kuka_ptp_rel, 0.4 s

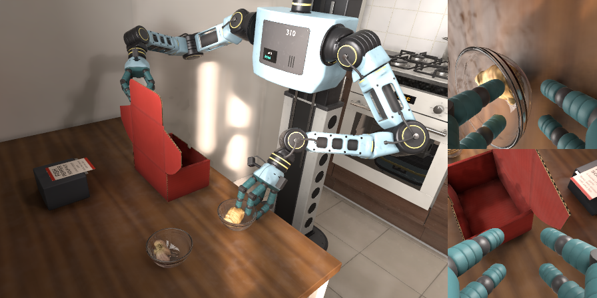R joints 24 60 -16 104 95 -71 48, 511 -250 214, 32 63 -71, 89 -46 0, 31, tips 19 -23 132, 19 24 131, -19 24 131, -19 -24 131. L joints -12 46 -22 126 7 -62 46, 442 243 33, 64 0 -77, -77 0 -64, 31, tips 19 24 131, 19 -23 131, -19 -23 131, -19 23 131. Torso joints 660. Base. Camera 949 720 588, -57 -67 -48, -78 62 6

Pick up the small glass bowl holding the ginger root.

R: GRIP(31.2)
L: GRIP(16.2)
L: SET_thumb({thumb_x 0.0, thumb_y -8.9, thumb_z 0.4})
L: SET_index({index_x 0.0, index_y 6.9, index_z 0.2})
L: SET_middle({middle_x 0.0, middle_y 6.9, middle_z 0.1})
L: SET_ring({ring_x 0.0, ring_y -6.9, ring_z 0.1})
